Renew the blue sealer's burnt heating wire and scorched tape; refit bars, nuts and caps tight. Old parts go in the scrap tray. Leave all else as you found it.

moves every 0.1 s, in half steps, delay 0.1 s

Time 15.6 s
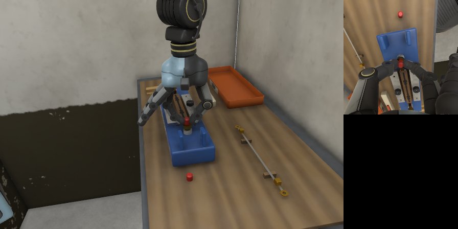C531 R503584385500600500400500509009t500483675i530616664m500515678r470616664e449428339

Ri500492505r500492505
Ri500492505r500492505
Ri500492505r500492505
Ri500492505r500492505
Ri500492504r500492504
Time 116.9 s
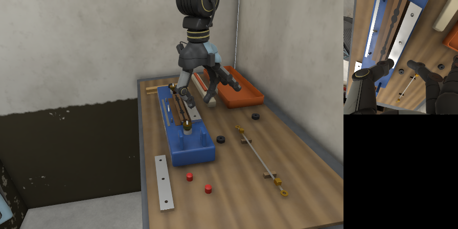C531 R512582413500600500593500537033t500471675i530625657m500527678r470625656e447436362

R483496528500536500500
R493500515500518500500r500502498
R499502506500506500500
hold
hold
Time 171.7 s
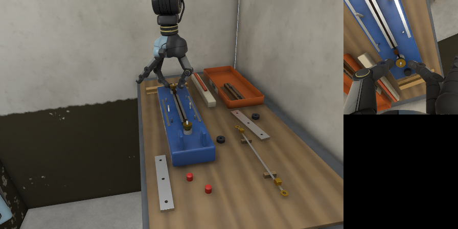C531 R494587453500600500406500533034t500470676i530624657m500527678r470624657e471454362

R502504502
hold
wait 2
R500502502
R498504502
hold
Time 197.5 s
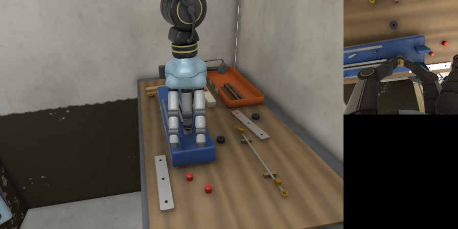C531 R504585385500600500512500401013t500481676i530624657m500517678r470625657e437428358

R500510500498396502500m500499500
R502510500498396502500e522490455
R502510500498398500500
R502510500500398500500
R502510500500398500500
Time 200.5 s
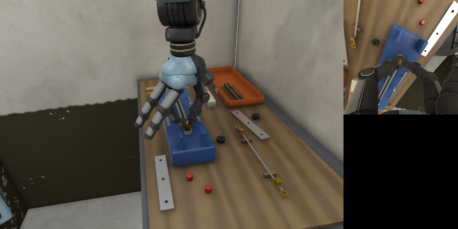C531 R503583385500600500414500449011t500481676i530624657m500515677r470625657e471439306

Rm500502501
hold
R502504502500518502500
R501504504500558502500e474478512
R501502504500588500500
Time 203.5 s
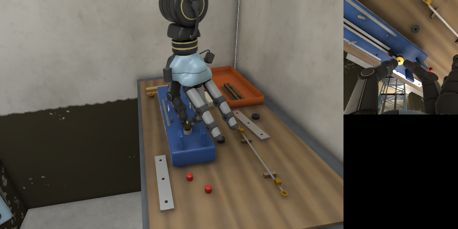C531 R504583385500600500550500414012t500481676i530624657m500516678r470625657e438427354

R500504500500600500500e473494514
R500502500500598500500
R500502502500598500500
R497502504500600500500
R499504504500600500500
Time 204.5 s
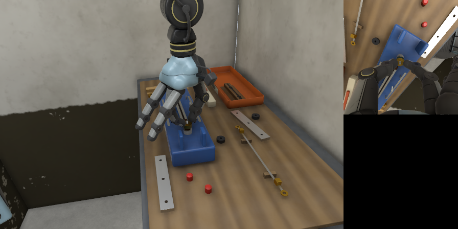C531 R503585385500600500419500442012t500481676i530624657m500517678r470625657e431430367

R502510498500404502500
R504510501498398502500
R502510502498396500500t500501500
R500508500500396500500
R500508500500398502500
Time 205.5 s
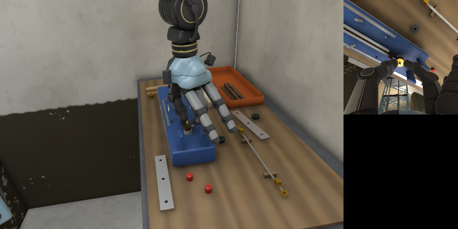C531 R504585386500600501575500434013t500481676i530624657m500517678r470625657e442428349

R502510500498398500500
R502510500500398500500t500502500
R502510500500398500500
R502510500500396500500
R502510500498396500500m500498500
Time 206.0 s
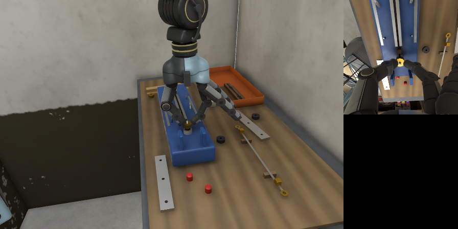C531 R504585386500600500598500519013t500481676i530624657m500517678r470625657e448428341

R504510501498398498500
R504510501500398498500e518498454
R502510500500398500500
R504510501500398500500
R502510502500398500500
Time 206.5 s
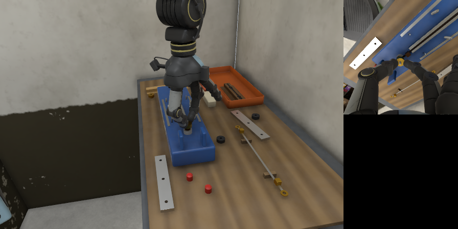C531 R503585386500600500543500590012t500482676i530624657m500517678r470625657e454429332

R502510502500398500500
R502510502500398500500
R502510502500396500500
R502510502502396500500
R502510502502398500500m500497499
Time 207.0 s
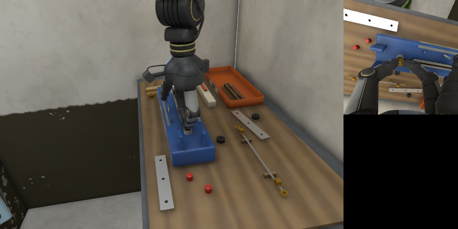C531 R503585386500600500454501589012t500481676i530624657m500517678r470625657e460431323

R502510502500398500500
R502510502500398500500e527516448
R502510502500398500500t500501500
R502510500502396500500
R502510502500396500500
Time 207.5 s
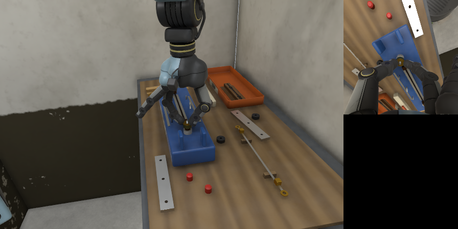C531 R503584385501600500401501517012t500481676i530624657m500517678r470625657e468437311

R502510502500398502500
R502508502500410502500
R502498502500446500500
R500492502
R499494504500496500500
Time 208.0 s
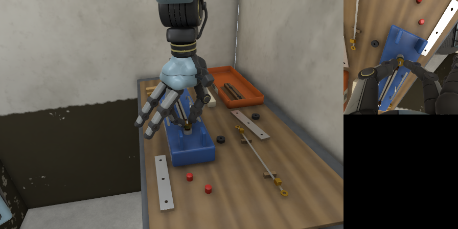C531 R503584385500600500414500450011t500482676i530624657m500515678r470625657e473441304

R502500502t500499500m500501500
Rt500499500
hold
R502502502500512500500
R502504502500548500500
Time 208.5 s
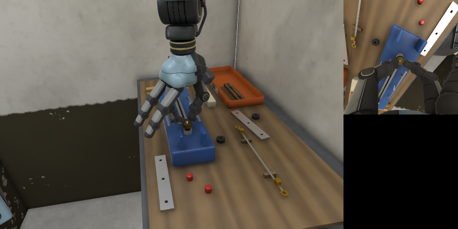C531 R503583385500600500414500450011t500481676i530624657m500516678r470625657e473441304

R501504504500582500500m500501500
R499502506500596500500
R501502504500598500500e458468532
R504502503500600500500
R504502503500600500500
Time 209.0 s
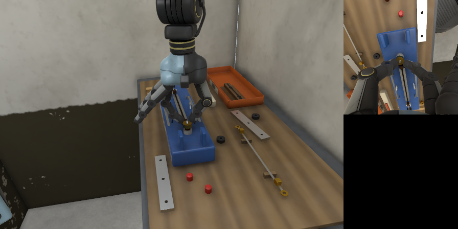C531 R503583385500600500403500524012t500481676i530624657m500517678r470625657e465434314

R501502504500602502500
R503504505500602500500
R504504503500602500500
R504502503500602500500
R504502503500602500500
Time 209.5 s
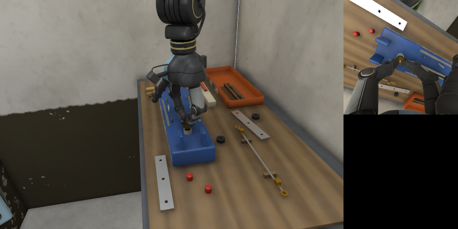C531 R503583386500600500463500593012t500481676i530624657m500517678r470625657e457430325

R504504503500602500500
R504502503500600500500
R502502500500600500500e470486521
R502504500500598502500
R502504500500598502500
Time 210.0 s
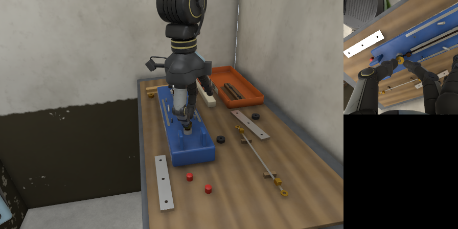C531 R504583386500600500554500584012t500481676i530624657m500517678r470625657e452428334

R502502500500598500500
R502502500500598500500
R502504498500596500500
R502504500498596500500
R500504500498598500500
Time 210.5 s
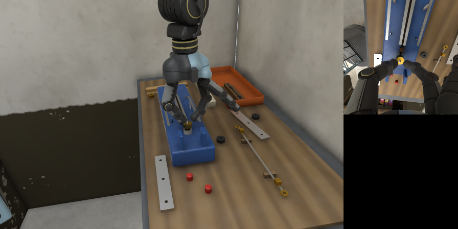C531 R504583385500600500600500510012t500481676i530624657m500517678r470625657e446427342

R500502500500598500500
R502504500500596500500
R502504500500596500500e471492514
R500504502500598500500
R500502500500598500500
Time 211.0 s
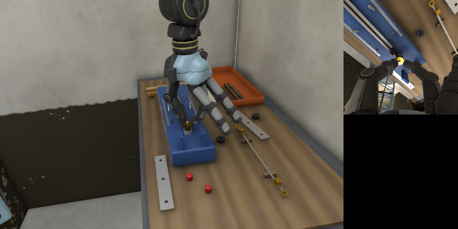C531 R504583385500600500569500428012t500481676i530624657m500517678r470625657e441427350

R500502500498596500500
R500504502498596500500
R500504502500598500500
R500504502500598500500
R500502502500598500500e471496517
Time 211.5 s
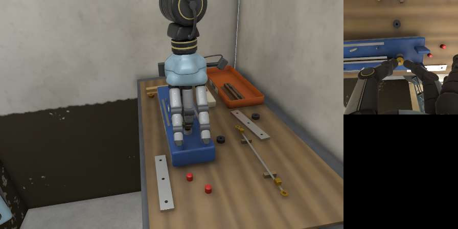C531 R503583385500600500485500401012t500481676i530624657m500517678r470625657e435428358

R500506502500578500500
R500516500500540500500
R502520502498492500500
R504514503498444500500
R502508500500412500500
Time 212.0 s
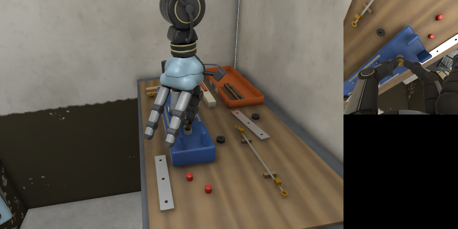C531 R503585385500600500451500413012t500482675i530624657m500517678r470625657e435429361

R502508500500398502500
R502508500498394502500t500499501
R502508502498394500500
R502508500500394500500t500499501
R502508500500394500500e520492453
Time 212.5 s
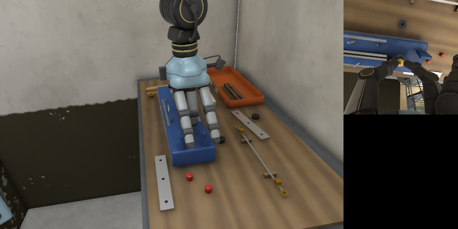C531 R504584385500600500540500408012t500482675i530624657m500517678r470625657e440428352

R502510500498394500500t500499501e520492455
R500510500498394500500
R500510502498394502500
R502510500498394502500
R502510500500394500500
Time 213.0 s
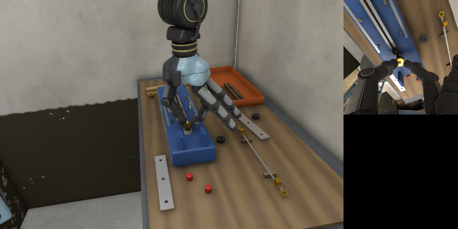C531 R504584386500600500598500480012t500482675i530624657m500517678r470625657e447428343

R502510500500394500500
R502510502500394500500t500498502
R504510503500394500500
R502510500500394498500
R502510502500394498500
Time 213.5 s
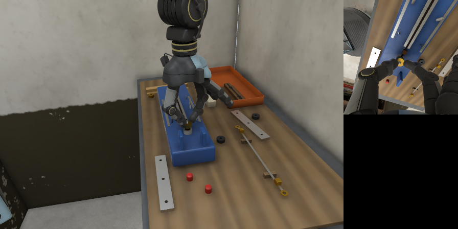C531 R503584386500600500573500569012t500481676i530624657m500517678r470625657e452428335

R500510502500394500500e518502454
R502510502500394500500e520504453
R502510500500394500500e520504453
R502510502500394500500
R502510502502394500500t500497501
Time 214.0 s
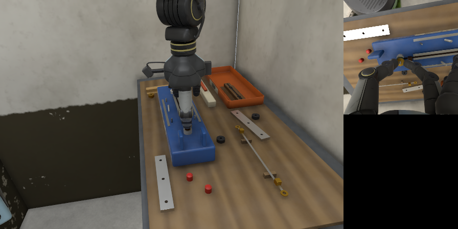C531 R503584386500600499486501599012t500482676i530624657m500517678r470625657e459431325

R502510502502394500500m500499500
R502510502502404500500
R502510502500442500500t500497501
R502508502500478500500
Rm500499501
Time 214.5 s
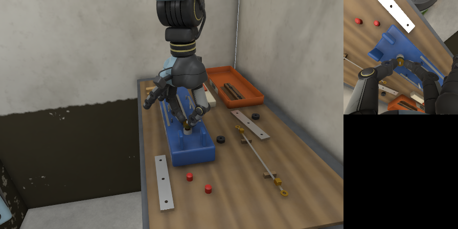C531 R503584386500600500423500564013t500481676i530624657m500517678r470625657e464434318

hold
Rt500496500m500502500
R504506503t500492500m500506500
R504502501t500487500m500511500
Rt500486500
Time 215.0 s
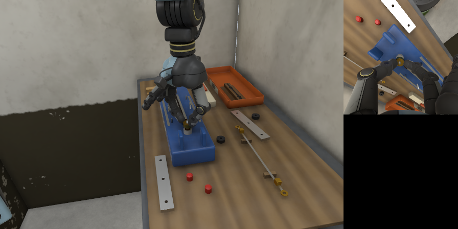C531 R503584386500600500423500564021t500476676i530624657m500520678r470625657e464434318

Rt500494500
Rt500500499m500502500
R504506503t500503500
R502514500
R502522500
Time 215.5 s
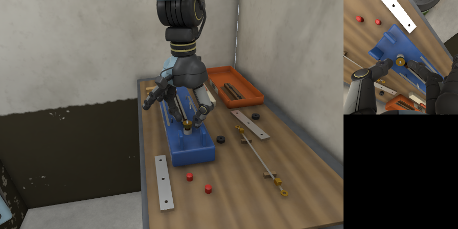C531 R503585386500600500423500563035t500469676i530624657m500528679r470625657e464434318

R502518502
hold
hold
Rm500498500
Rt500504500m500495500
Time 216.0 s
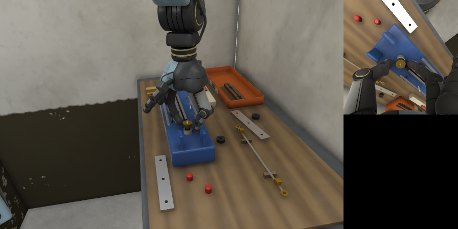C531 R503587386500600500423500563034t500470676i530624657m500528679r470625657e465435318

Rt500505500m500494500
Rt500505500m500494500
Rt500505500m500494500
Rt500505500m500494500
Rt500501500m500497499
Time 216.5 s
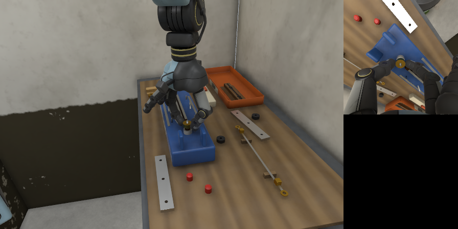C531 R503587386500600500423500563021t500476676i530624657m500520679r470625657e465435318

Rt500505498i500498502m500491496r500497503
Rt500509496i500493506m500485493r500493506
Rt500512495i500493506m500482492r500493506
Rt500511496i500492506r500492506
R502502500500474500500t500511496i500492506m500482493r500492506
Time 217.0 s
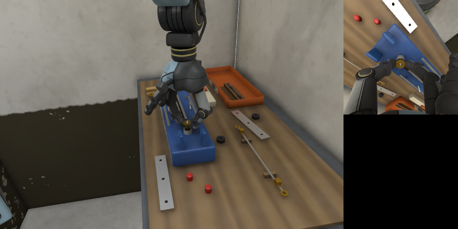C531 R503587386500600500423500563018t500477675i530617663m500519678r470617663e465435318

R500502500500434500500i500492506r500492506
R500504500500406500500i500492505r500492505e521514449
R502504500500400500500i500492505r500492505
R502504500500402500500i500492505r500492505
R502504502500402500500i500492505r500492505
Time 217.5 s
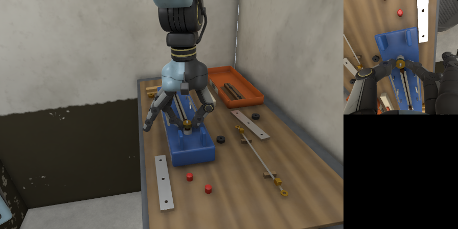C531 R503587385500600500400500491018t500477675i530605671m500519678r470605671e473440308

R502504502500402500500
R502500502500424500500
R500494502500462500500
R500494502
hold
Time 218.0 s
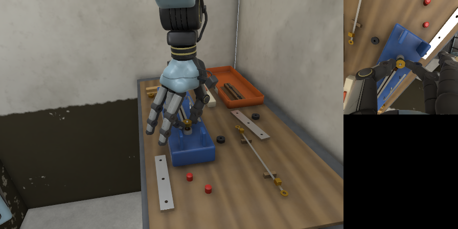C531 R503586385500600500419500441018t500477675i530599675m500519678r470600675e477445301

R502502502
hold
hold
R502486502t500510497i500499500m500484494r500499500
R502466502500502500500t500509497m500485495
R505446505500508500500i500499500m500486495r500499500e462468475
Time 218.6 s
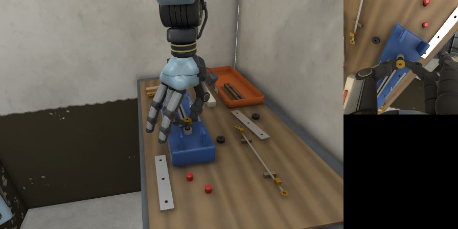C531 R503582385500600500418500442019t500477675i530598675m500519678r470598675e475443301

R511440510500520500500t500508497i500497501r500497501
R523460522500548500500m500486495
R534488530500574502500m500487495r500497501
R541504535500586502500t500508498
R543504533500588500500
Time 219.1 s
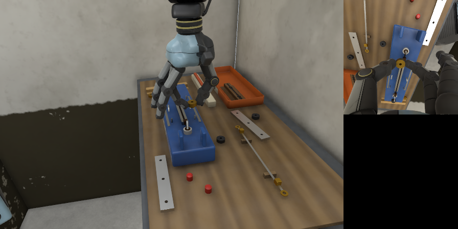C531 R509573391499600500401499488019t500477675i530595676m500519678r470595676e470439307

R539502535500588500500
R539502535500586500500i500499500
R541504535500586500500e491494541
R541502535500588498500e491496541
R541504535500588498500
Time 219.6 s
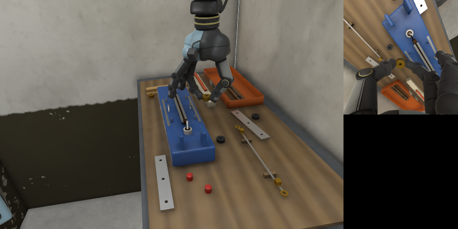C531 R520573399500600500423500564019t500477676i530594676m500519678r470594676e471439320

R539506535500586500500
R537524533500582500500
R536548528500574500500
R525584520500552500500
R512612512500528498500
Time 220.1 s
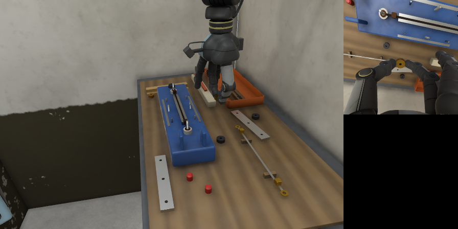C531 R529582407499600500481500598019t500477676i530594676m500519678r470594676e475445334

R505618505
R500604502
R498572500e519524507
R498544500
R500520500500500500500
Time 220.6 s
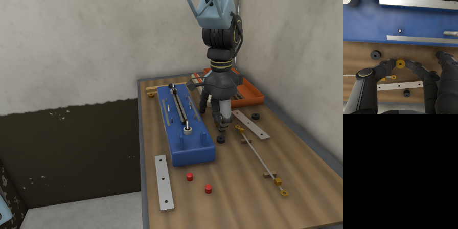C531 R529605407500600500485500599019t500477676i530594676m500519678r470594676e483456341

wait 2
Rt500505498m500490497
R502506502t500502499m500497499
Rt500499500m500501500
hold
Rt500499500m500501500
Rt500498500m500501500
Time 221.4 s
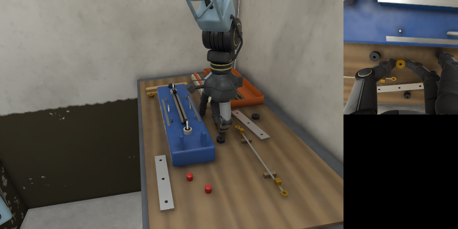C531 R529605407500600500486500599021t500476675i530594676m500521678r470594676e483456341

Rt500496500i500502499m500504500r500502499
Rt500492500i500511494m500508500r500511494
Rt500492501i500517491m500509500r500517491
Rt500492501i500521487m500508500r500517490
Rt500493501i500517489r500515490
Rt500497501i500514490m500501500r500515489
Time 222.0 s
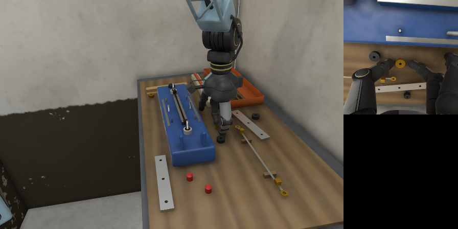C531 R529605407500600500486500599037t500470675i530617663m500530678r470614665e483456341

R502502500t500502500i500507495m500495499r500510493
R502490500t500507499i500497503m500489498r500499501
R500474502t500510498i500493506m500485496r500493506
R500446502t500509498i500491507m500488497r500492506
R497428504t500496501i500505495m500507502r500505495
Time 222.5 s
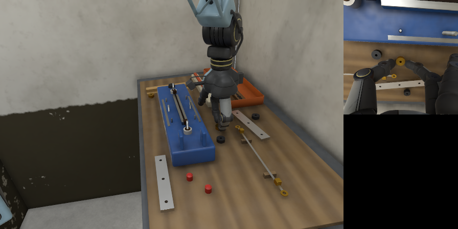C531 R529599407500600500485500599016t500477674i530617664m500516674r470617664e480453339

R476432512
R452454520
R454486521
R471512514
R489518506
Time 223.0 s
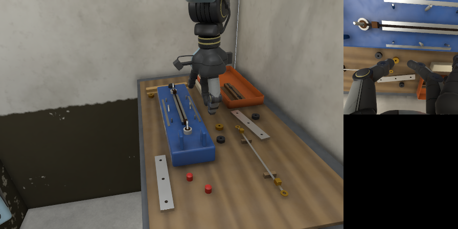C531 R520589410501600500485500599032t500471676i530624657m500527678r470624657e473445339

hold
hold
hold
hold
hold
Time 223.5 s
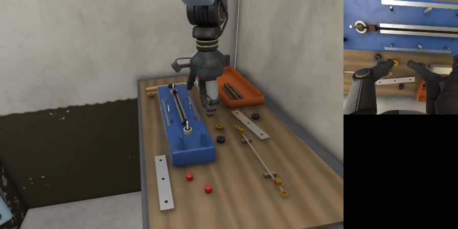C531 R520589411500600500485500599033t500471676i530625657m500527678r470624657e473446339

Rt500496502m500503502
Rt500484505m500518505
Rt500459506m500537505
Rt500447501m500553500
Rt500453495m500540496
Rt500471493m500526494
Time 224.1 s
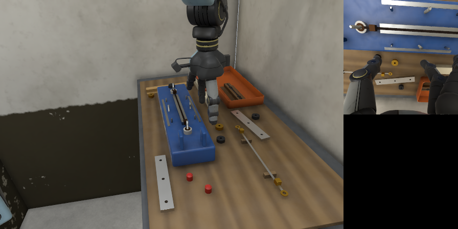C531 R520589411500600500485500599134t500421681i530625657m500579682r470624657e473446339

Rm500512496
Rt500496498
Rt500497499
R500494502500498500500t500501499m500496500
R500474502500496500500t500505499m500492500
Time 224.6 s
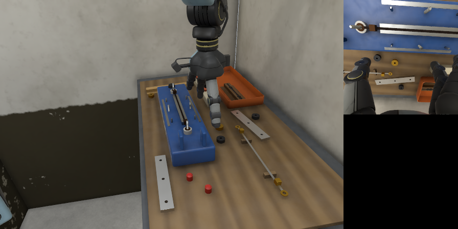C531 R520589411500600500485500599152t500409676i530625657m500589678r470624657e473445339

R491462503500480500500t500508500m500490500
R479466503500454500500t500509500m500490500
R469482503500432500500t500510500m500490500
R467496503498422500500t500508500m500490500e500488462
R465502502498418500500t500507499m500490499
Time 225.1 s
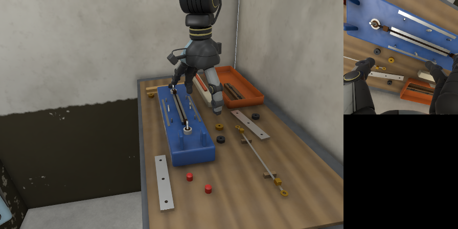C531 R514581411501600500443500582126t500423676i530625657m500572678r470624657e471442333

R465504504500418502500t500506500m500490500
R463504504500418502500t500507500m500489500
R463504504500418500500t500508500m500489500
R463504502500420500500t500509500m500489500
R465502502500424500500t500509500m500489500
